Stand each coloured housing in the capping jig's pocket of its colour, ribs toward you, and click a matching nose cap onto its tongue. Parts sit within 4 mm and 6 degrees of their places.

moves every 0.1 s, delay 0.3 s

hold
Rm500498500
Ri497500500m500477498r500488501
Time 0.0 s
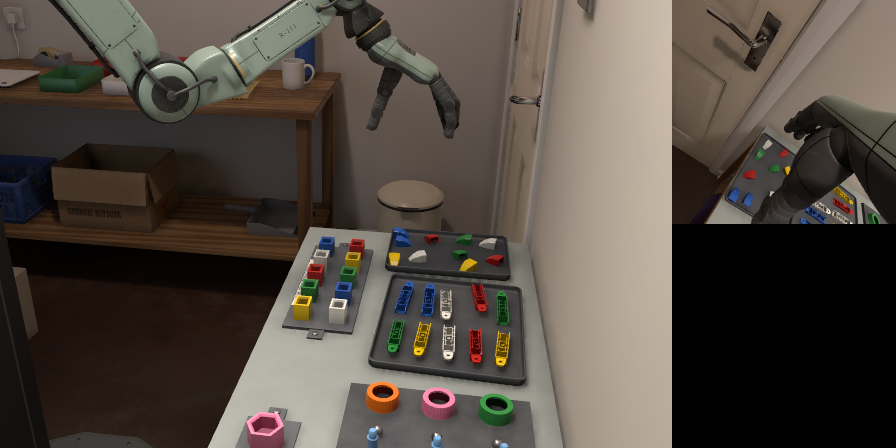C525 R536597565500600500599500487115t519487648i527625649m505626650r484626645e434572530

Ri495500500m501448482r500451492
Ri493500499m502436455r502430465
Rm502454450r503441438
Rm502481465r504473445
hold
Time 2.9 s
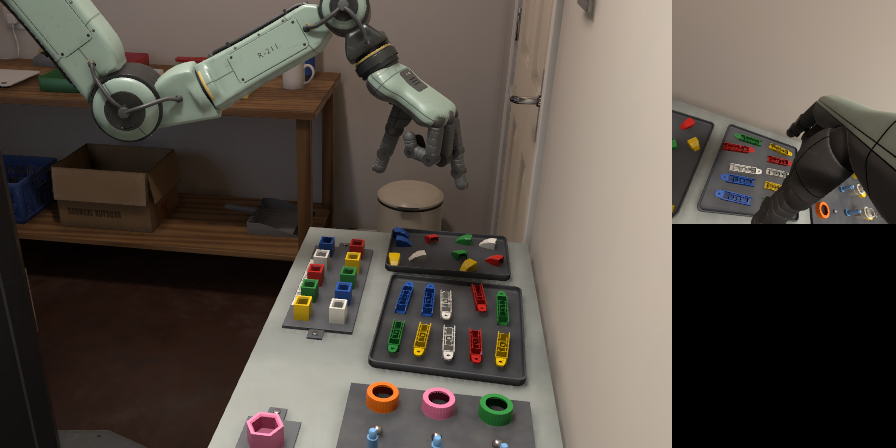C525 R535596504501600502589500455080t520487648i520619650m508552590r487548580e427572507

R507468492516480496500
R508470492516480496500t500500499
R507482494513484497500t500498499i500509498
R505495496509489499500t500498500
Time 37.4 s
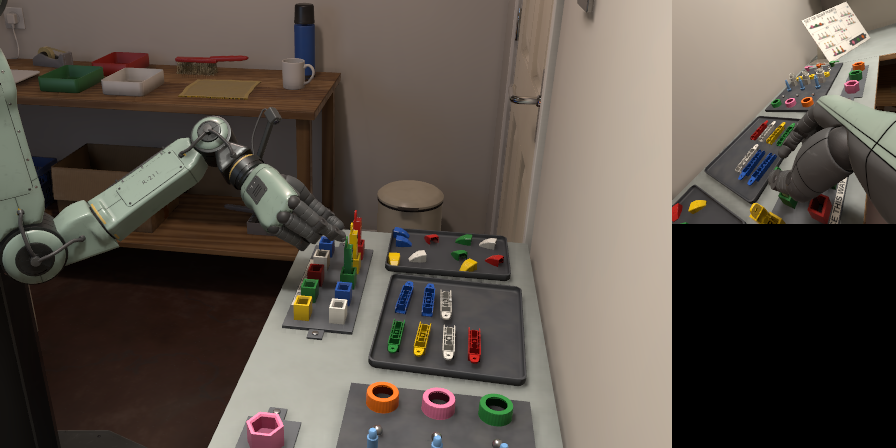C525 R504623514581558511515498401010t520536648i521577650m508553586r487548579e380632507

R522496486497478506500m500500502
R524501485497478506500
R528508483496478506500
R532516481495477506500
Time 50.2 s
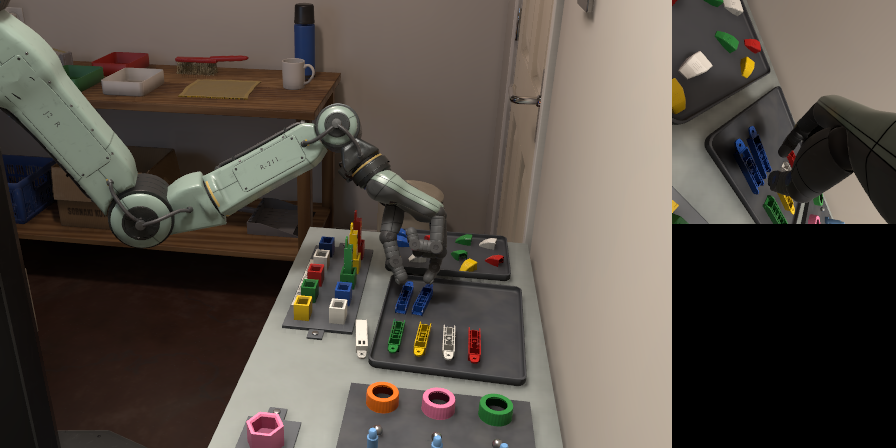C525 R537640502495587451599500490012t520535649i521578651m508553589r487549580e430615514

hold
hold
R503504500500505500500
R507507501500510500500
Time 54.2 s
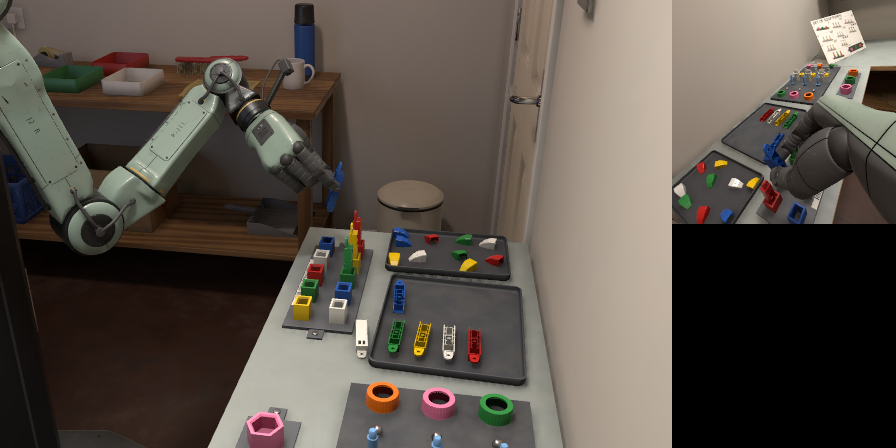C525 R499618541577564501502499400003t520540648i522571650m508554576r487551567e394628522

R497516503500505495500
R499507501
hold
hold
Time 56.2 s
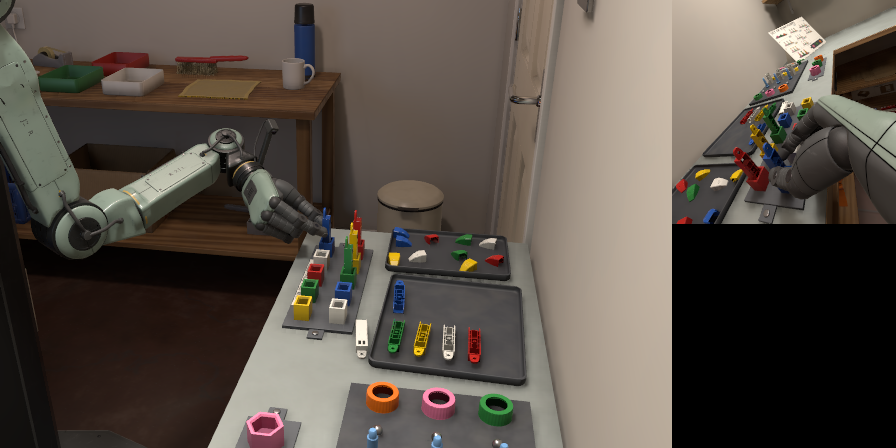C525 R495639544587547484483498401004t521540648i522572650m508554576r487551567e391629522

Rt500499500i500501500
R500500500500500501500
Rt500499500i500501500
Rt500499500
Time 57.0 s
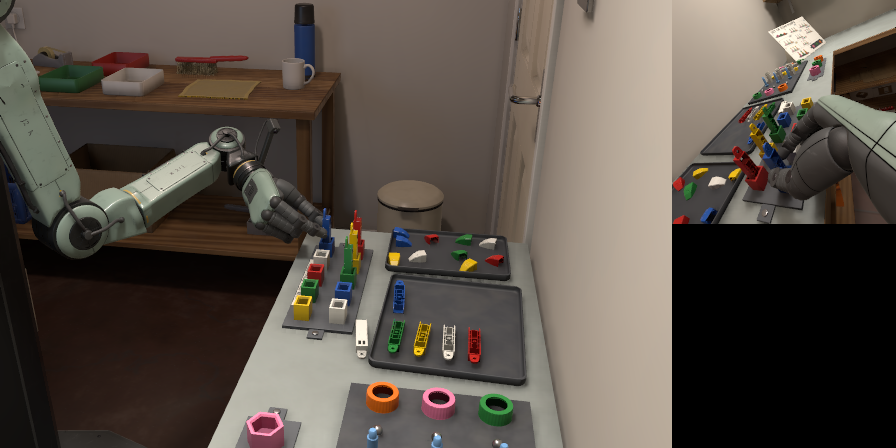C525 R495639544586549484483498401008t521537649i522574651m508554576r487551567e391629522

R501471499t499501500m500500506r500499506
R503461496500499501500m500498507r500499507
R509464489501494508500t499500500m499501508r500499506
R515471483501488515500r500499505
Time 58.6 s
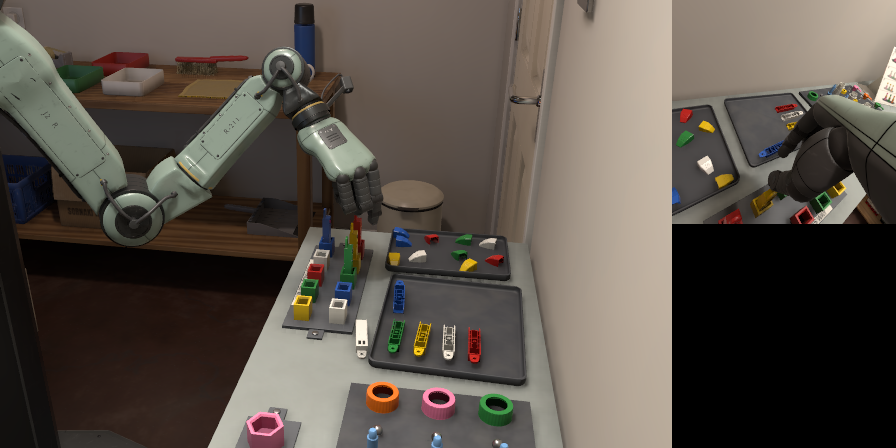C525 R517622521513599507558498418011t519535649i521578651m508552589r487549579e425617519

R517516488477477516500
R514520491475477514500
R512523493474477512500
R509526495474477509500
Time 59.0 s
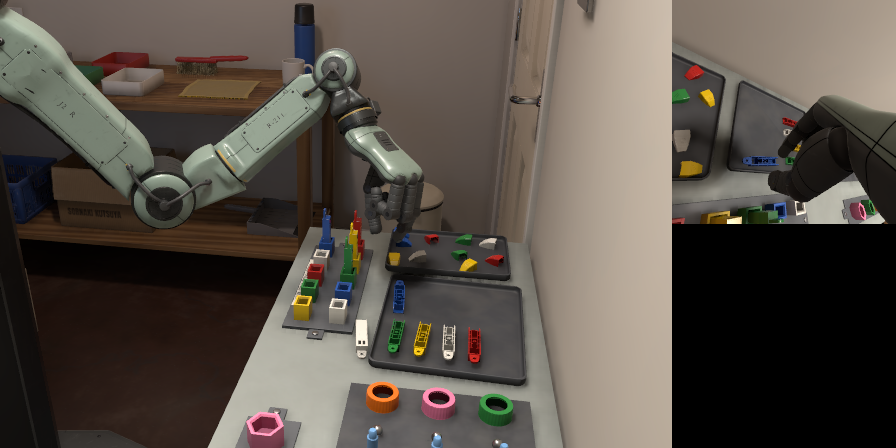C525 R526627512485596476583499444011t519535649i521578651m508552589r487549579e434611520

R506527497476479506500
R504524497481484504500
R502519499487489502500
R501512500492493500500
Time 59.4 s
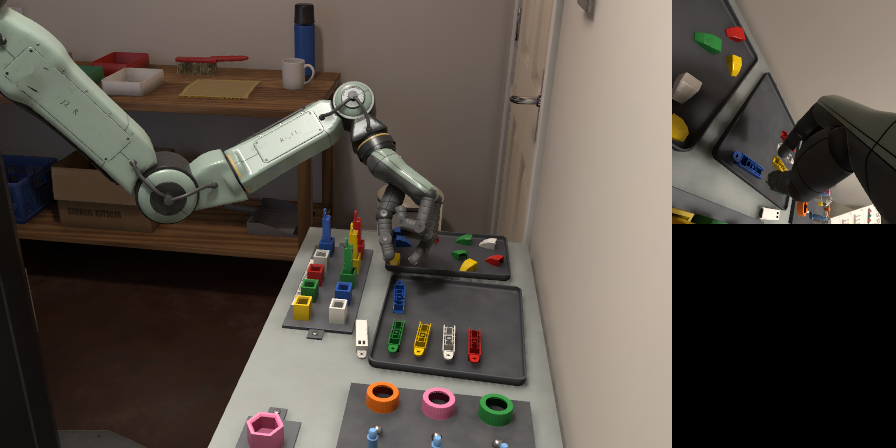C525 R531636507484576437597500476011t519535649i521578651m508552590r487549579e430613522

R500505500
hold
hold
R499505500500499500500
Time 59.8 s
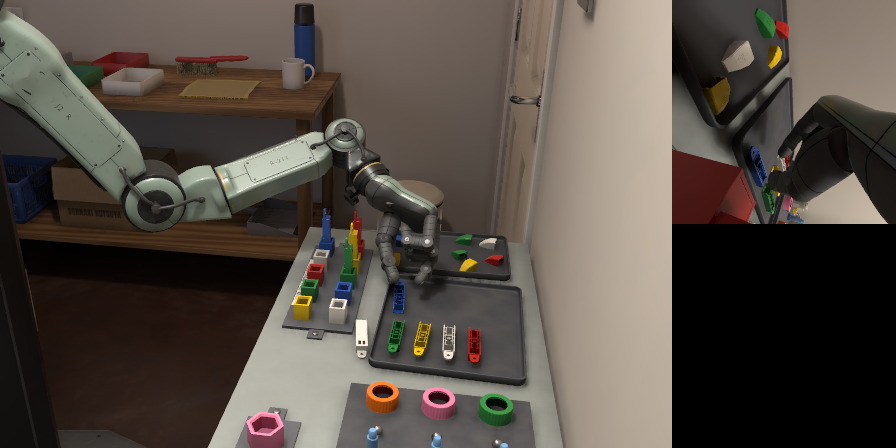C525 R532642506492563422600500490011t519535649i521578651m508552590r487549579e426616522

R499510500
R500511500
R501508501
R503505500
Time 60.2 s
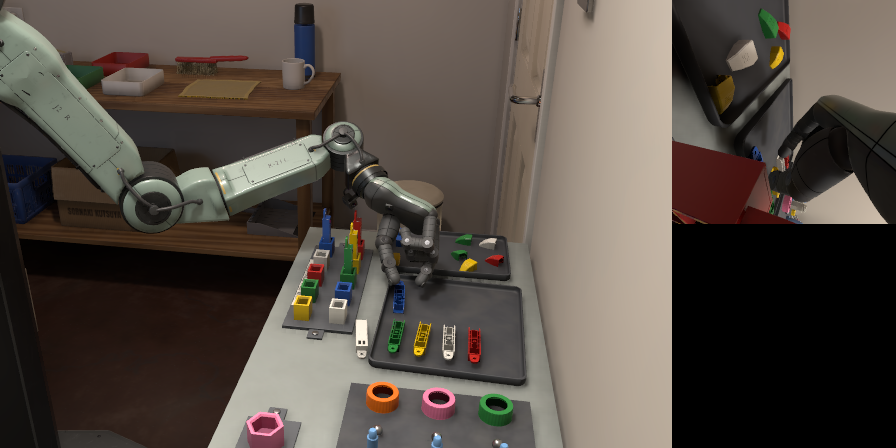C525 R532644506493563422600500491011t519535649i521578651m508552590r487549579e425616522

R506501499
R508500499
R509501499
R509500499t502501500
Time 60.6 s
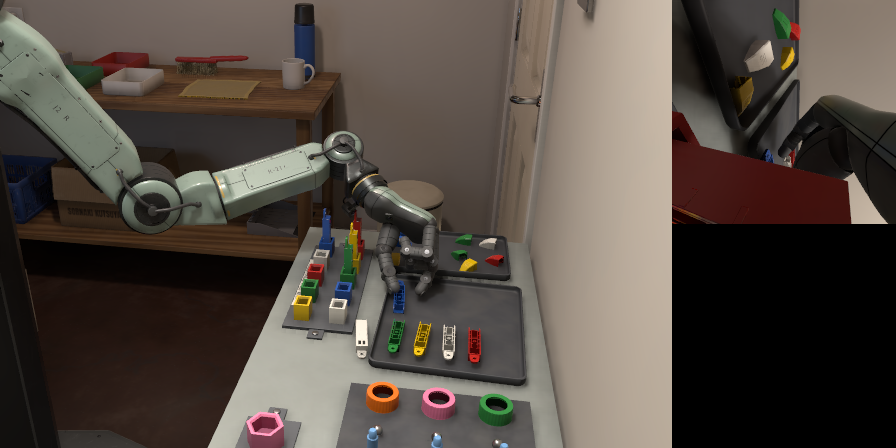C525 R533647506493563422600500491011t518535649i521578651m508552590r487549579e426616522

R507500499
hold
Rt502501500
hold
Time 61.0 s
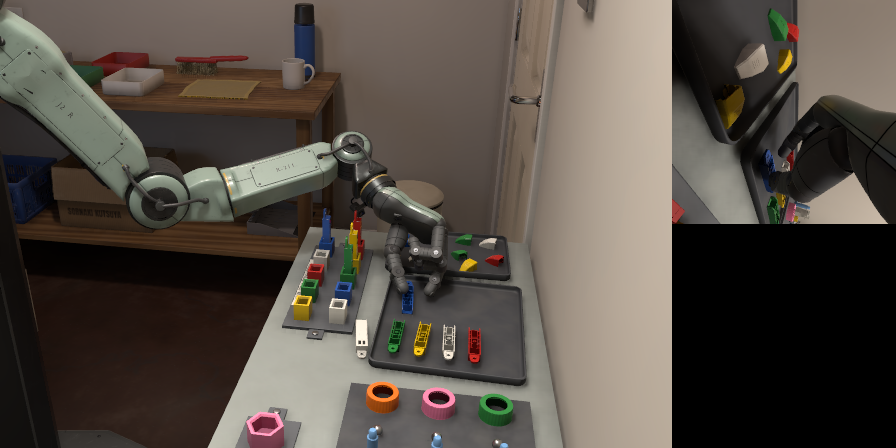C525 R537647506493563422600500491011t519535649i521578651m508552590r487549579e430613523

hold
R498500500t502501500
R495499501
R493500501500501500500
R493500501t502500500
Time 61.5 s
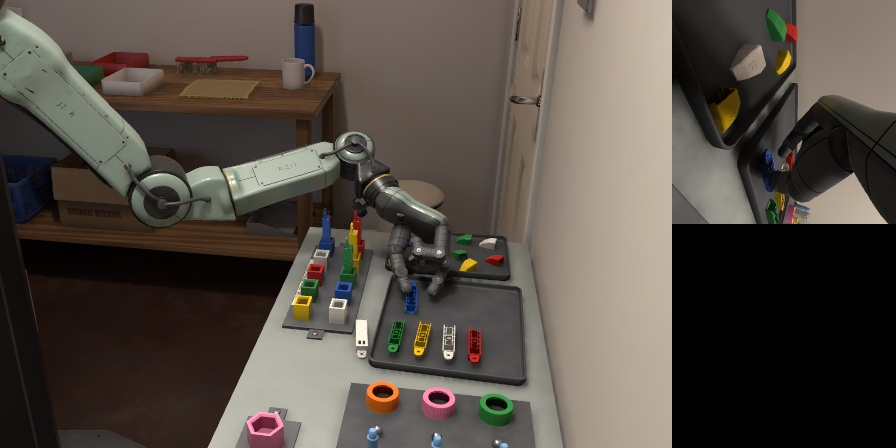C525 R537647506493563422600500491011t519535649i521578651m508552590r487549579e429614523

R496502501t501500500
R499504500t499500500
R500504500
R500504500t499501500i500496500
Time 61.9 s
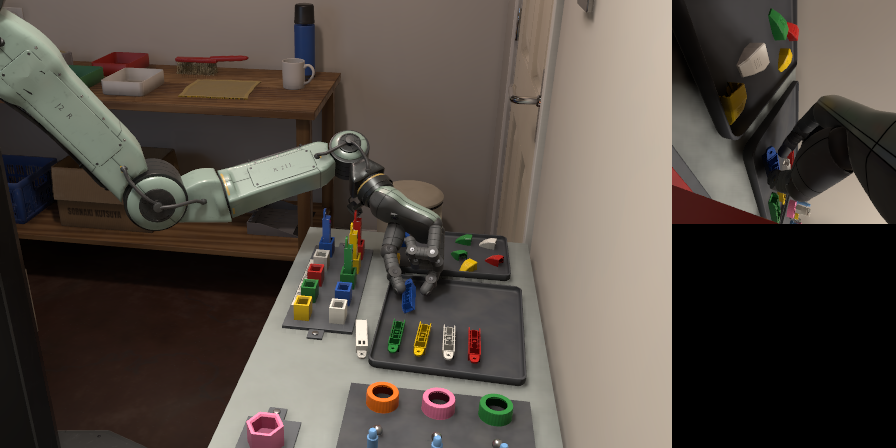C525 R534647506492563423600500490010t521536649i521578651m508552590r487549579e427615523

R500503500t499505500i500493500
R500502500i500493500
Rt500505500i501493500
Rt501503499i501494498
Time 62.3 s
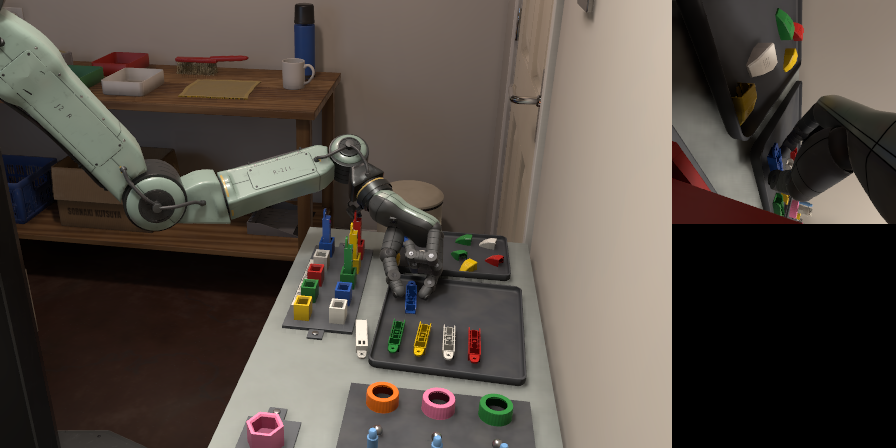C525 R534649506492563422600500490007t520537649i521574651m508552590r487549579e427615523

Rt501510497i502488496m500500497r500500498
Rt502516495i503484494m500500496r500500496
R500499499t501509497i501491497
R500492499502502500500t501508498i501492498m500500496r500500497
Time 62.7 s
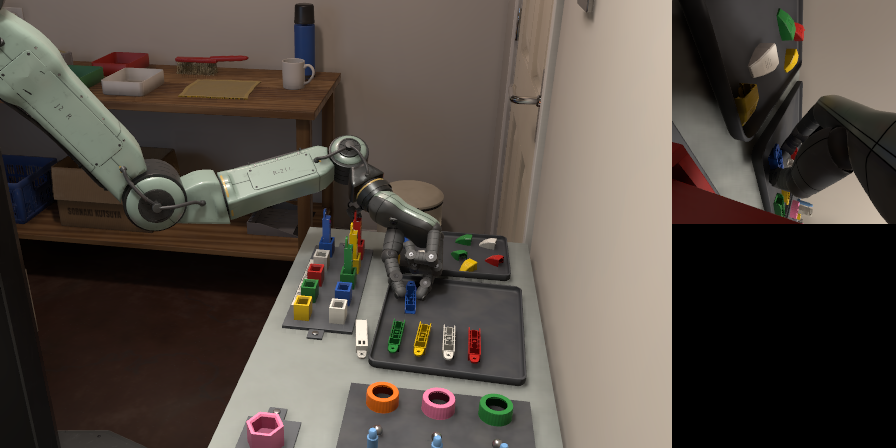C525 R534649506492563422600500490004t519538649i521571651m508552589r487549579e427615523

R499483499504504499500i501492497m500500496r500500497
R496476498510511498500t501509498i501491497m500500496r500500497
R493474496517518496500m500500496r500500497
R491476494522523493500t502511497i502490497m500500496r500501497
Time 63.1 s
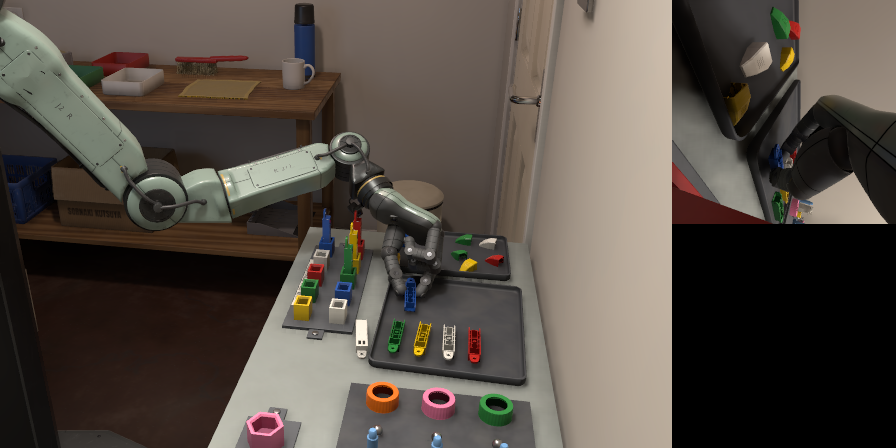C525 R534645506491565425599500487004t519539649i521571651m508552583r487549574e428614523

R488479493523526491500t502513496i502488496m500500496r500501497
R485482493522527489500t502515495i502486495m500500497r500501497
R483485493521527487500t502516495i502484494m500501497
R481488493520526484500t502517495i503483494r500501498
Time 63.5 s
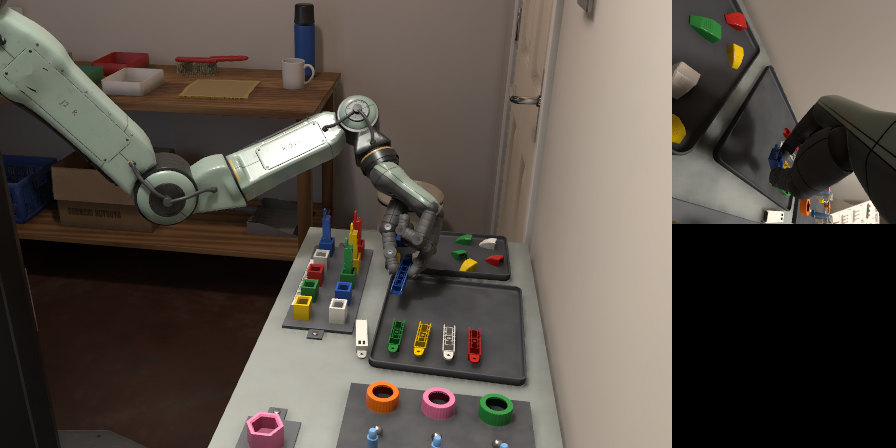C525 R529636505478586454590499456003t519539649i522570650m508553579r487550570e434611520

R479490494518526482500m500501499r499502499
R477491494516527481500
R477492495514527480500
R477493497511526479500
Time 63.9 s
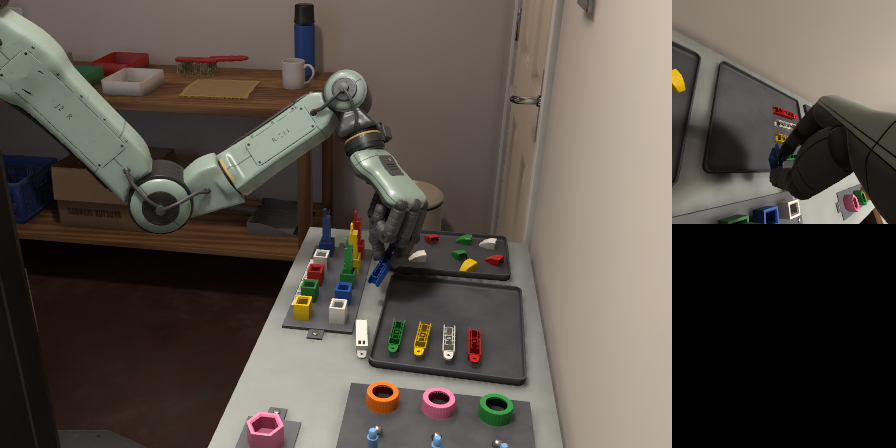C525 R522631504490599490565499424004t519539648i522570650m508554576r487551568e430615515

R477494498509526477500
R476496499507526476500
R477499500504526476500
R479504501502524478500
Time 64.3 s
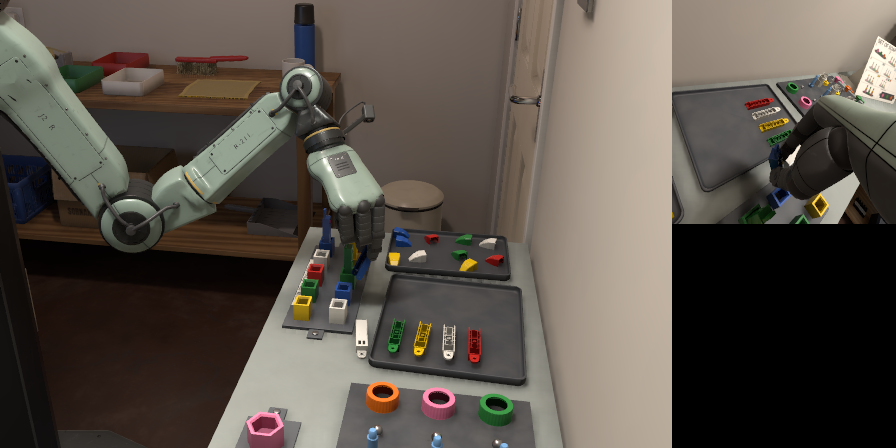C525 R513627503524597506529499404004t519539648i522570650m508554576r486552568e417622513

R483508501500521481500
R488510501499515486500t503517495
R493510501499509491500t503515495i502486495r500500499
R497507500t503509497i501491497
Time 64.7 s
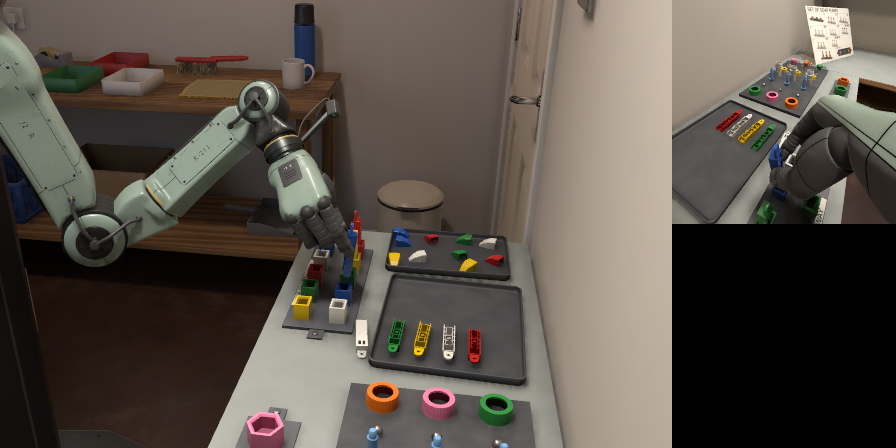C525 R505628502556583496493500400004t519540648i522570650m508554576r486552568e402628513

R499503500500501500500t502508498i501493498
R500500500
hold
hold
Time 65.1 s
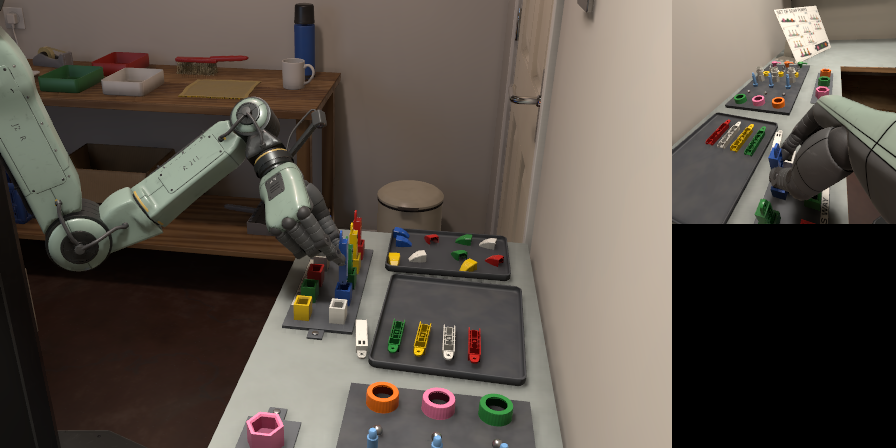C525 R503630502562578490484500401004t520539648i521571650m508554576r486552567e398629513

R500500498
R500501496
R500504497
R500506499
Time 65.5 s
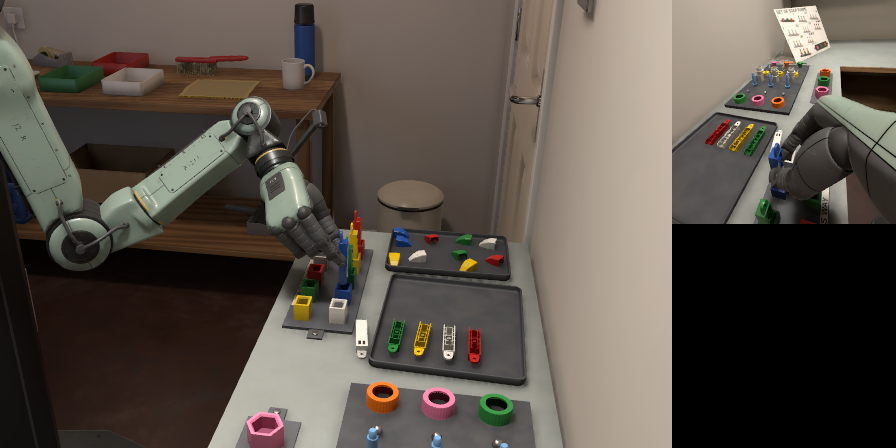C525 R504630502562578490484500401004t520539648i522571650m508554576r486552567e398629513

R500507500
R500507501499500500500
R500510501499501500500i501491498
R501513501498502501500t500511497i501489497
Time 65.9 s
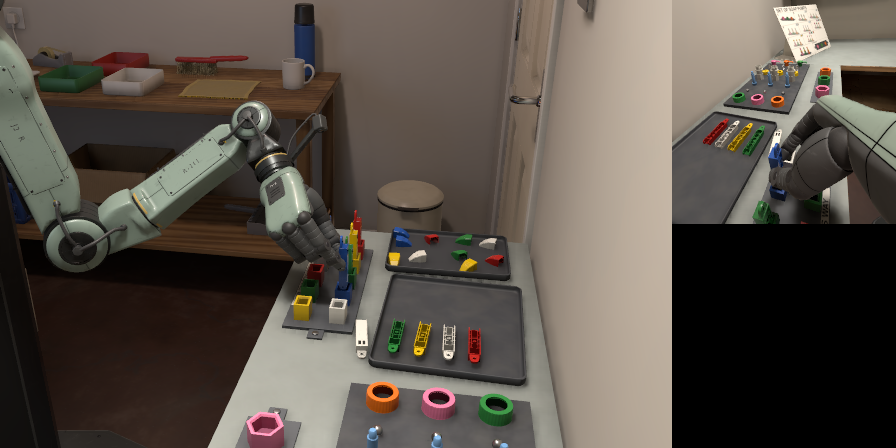C525 R504632501562578490484500401004t520539648i522571650m508554576r486552567e397629512

R501514502t501513497i502488496
R500513502499501500500t501514496i502486495
R500508500499501500500t501516495i503485494
R500503499t501518494i503483494
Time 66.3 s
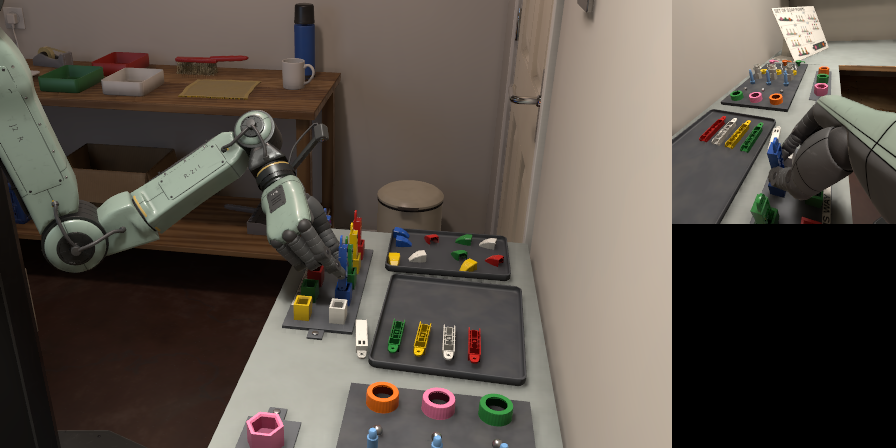C525 R504637502561578487483497402004t521539648i521570651m508554576r486552567e396629512

Rt500513496i502489496
Rt500514496i502487496
Rt500517495i502484494
R500496500t499511497i501489497
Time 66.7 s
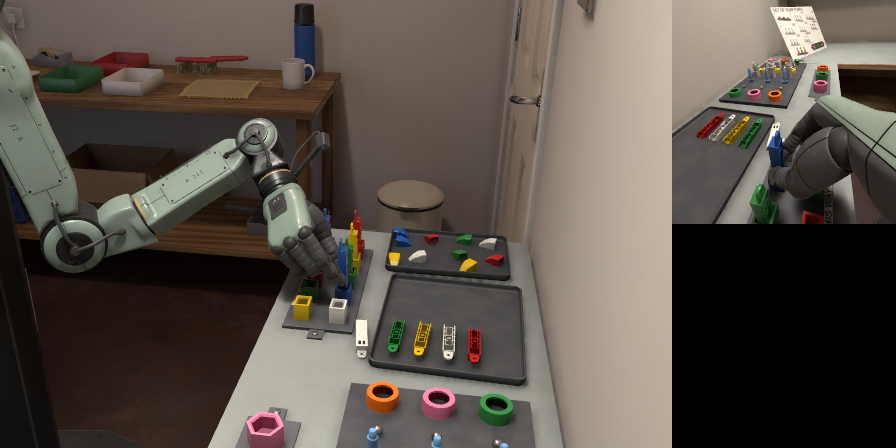C525 R504639502561578486482497402004t521539648i522570650m508554576r486552567e396629512

R500493500t499509497i501491497
R500491500t499507498i501492498
R500492500
R500495500
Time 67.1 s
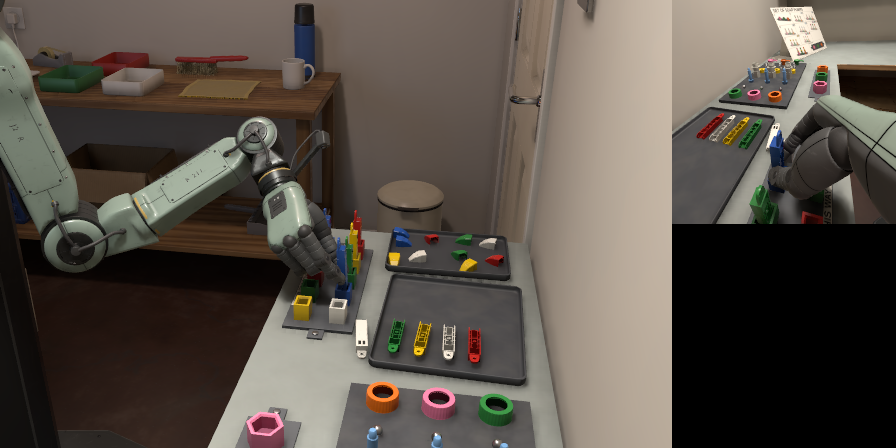C525 R504638502561578486482496402004t521540648i521571651m508554576r486552567e396629512

hold
hold
hold
R501500500500502500500
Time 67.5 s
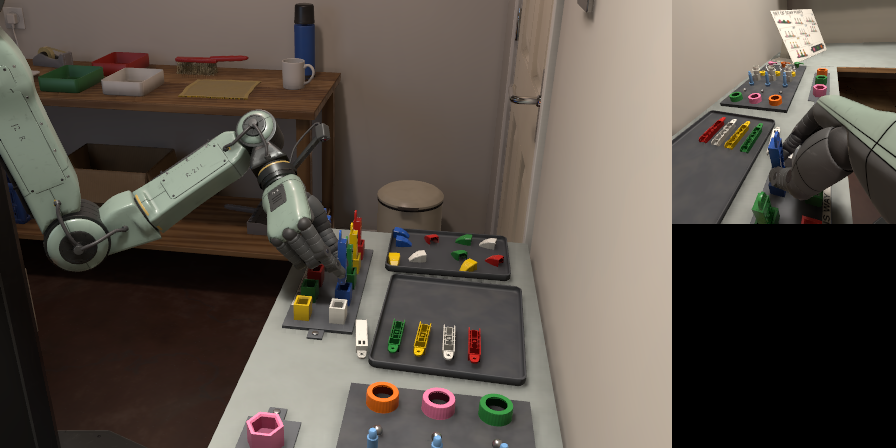C525 R504635502561578486482496402004t520539648i521571651m508554576r486552567e397629513

R501500500501504500500
R502500500501504500500
R502500500501504500500
hold
R500500500
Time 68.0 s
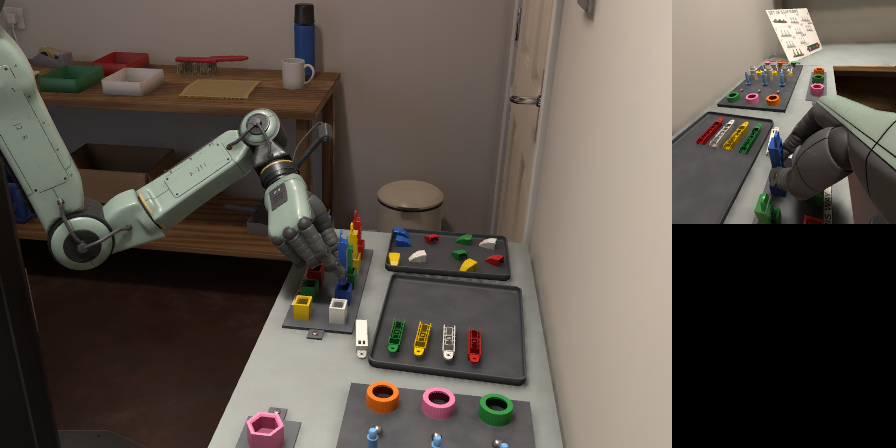C525 R504636502561578484478497403004t520539648i521571651m508554576r486552567e399628514

hold
hold
R500504500
R499507500
R499507500
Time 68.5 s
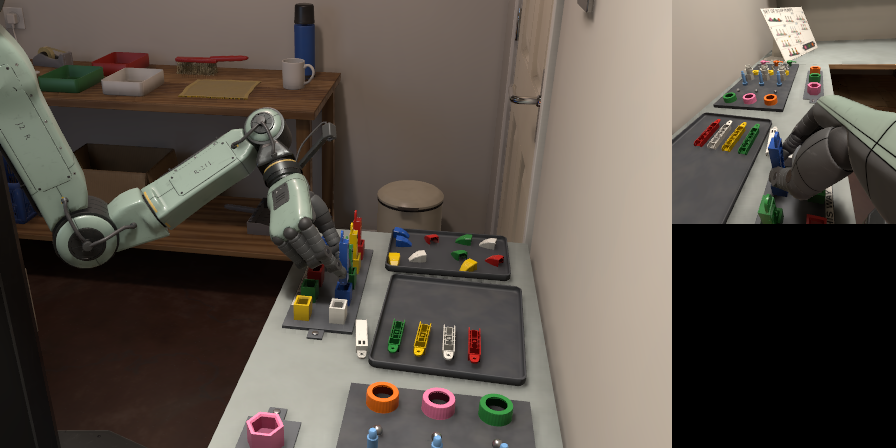C525 R504636502560578483475498403004t520539648i521571651m508554576r486552567e400628514

R500507500
R500509500
R500511499t500509498i501491497
R500507499t500508498i501492497
